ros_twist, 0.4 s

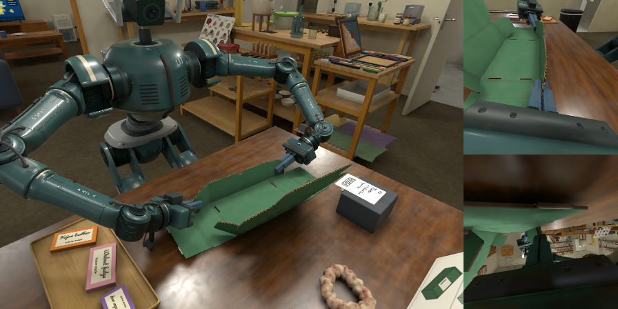R 444 -124 790, -16 89 -42, -96 -24 -13, 2. L 476 190 784, -18 -89 -42, -95 27 -16, 2. Base. Camera 910 -438 1314, -61 58 -54, 68 73 2

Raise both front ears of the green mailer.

right_twist: {linear: {x: -0.015, y: -0.057, z: 0.001}, angular: {x: -0.06, y: 0.90, z: -0.96}}
right_gripper: {position: 0.000}
left_twist: {linear: {x: -0.044, y: -0.050, z: 0.002}, angular: {x: 0.14, y: 0.88, z: 0.87}}
left_gripper: {position: 0.000}
cmd_vel: {linear: {x: 0.000, y: 0.000}, angular: {z: 0.000}}
